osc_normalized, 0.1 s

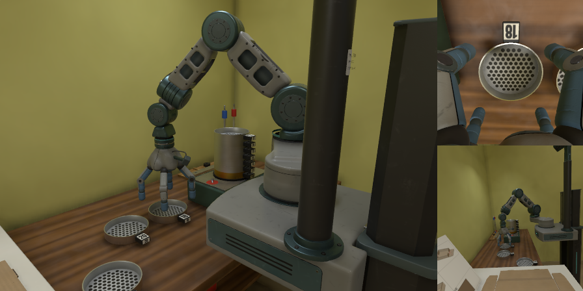R 491 16 72, 0 -1 -100, 70 71 -1, 138, tips 0 -79 158, 78 0 158, 0 78 158, -78 0 158. Base. Camera -235 576 478, 65 -72 -26, -74 -67 0

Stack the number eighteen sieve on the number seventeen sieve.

[0.002, 0.005, -0.062, 0.000, 0.000, 0.000, -0.72, 0.000, 0.000, 0.000, 0.000, 0.000, 0.000, 0.000, 0.000, 0.000, 0.000, 0.000, 0.000, 0.000, 0.000, 0.000]
